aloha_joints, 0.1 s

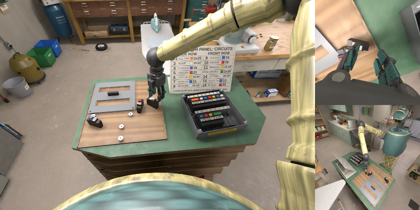R joints 122 17 45 104 -62 -53 106, 710 -7 1004, -1 -1 -100, -66 -75 1, 50. Torso joints 721. Base. Head -1 48. Camera 129 -1 1567, 67 -1 -74, -2 -100 0
[2.122, 0.294, 0.779, 1.807, -1.084, -0.933, 1.846, 0.44, 0.721, 0.000, 0.000, 0.000, -0.019, 0.839]

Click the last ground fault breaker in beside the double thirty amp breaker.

[2.090, 0.258, 0.805, 1.764, -1.091, -0.933, 1.811, 0.44, 0.720, 0.000, 0.000, 0.000, -0.018, 0.838]
